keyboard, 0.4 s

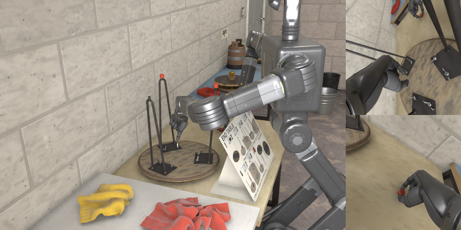R 235 799 1785, -7 99 -16, -91 0 41, 7, tips 15 31 124, 16 60 125, 7 44 65, -10 41 58, -21 40 52. L -3 676 1442, -27 96 3, -7 1 -100, 7, tips 15 -31 124, 15 -62 125, 6 -43 75, -10 -40 66, -21 -39 59. Base. Camera 818, -2 37 93, 100 4 0

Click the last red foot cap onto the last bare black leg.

R> f3 x7 thumb -1 -9 2 index -1 8 3 middle 0 1 -1 ring 0 2 -1 little 0 1 -1
